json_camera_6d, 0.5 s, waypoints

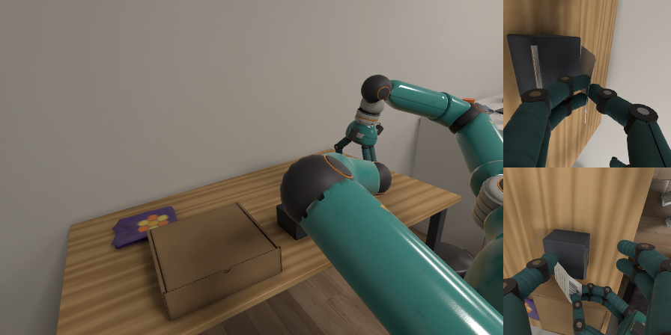R 289 4 842, -12 86 49, 55 47 -69, 66, tips 0 -42 146, 12 41 147, -12 41 147. L 172 69 822, -37 19 91, -32 -95 7, 0, tips 0 8 145, 12 -4 146, -12 -6 146. Base. Camera 1362, -9 -92 -39
{"right": {"position": [0.289, 0.004, 0.842], "rotation": [0.824, -0.191, 0.533, 0.553, 0.468, -0.689], "gripper": 0.066, "thumb": [0.000, -0.042, 0.146], "index": [0.012, 0.041, 0.147], "middle": [-0.012, 0.041, 0.147]}, "left": {"position": [0.172, 0.069, 0.822], "rotation": [-0.873, 0.258, -0.414, -0.315, -0.946, 0.074], "gripper": 0.000, "thumb": [0.000, 0.008, 0.145], "index": [0.012, -0.004, 0.146], "middle": [-0.012, -0.006, 0.146]}, "base": [0.000, 0.000, 0.000]}

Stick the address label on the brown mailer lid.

{"right": {"position": [0.289, 0.004, 0.842], "rotation": [0.824, -0.191, 0.533, 0.554, 0.468, -0.689], "gripper": 0.066, "thumb": [0.000, -0.042, 0.146], "index": [0.012, 0.041, 0.147], "middle": [-0.012, 0.041, 0.147]}, "left": {"position": [0.166, 0.061, 0.817], "rotation": [-0.877, 0.256, -0.407, -0.311, -0.947, 0.075], "gripper": 0.000, "thumb": [0.000, -0.001, 0.141], "index": [0.012, 0.004, 0.142], "middle": [-0.012, 0.000, 0.143]}, "base": [0.000, 0.000, 0.000]}
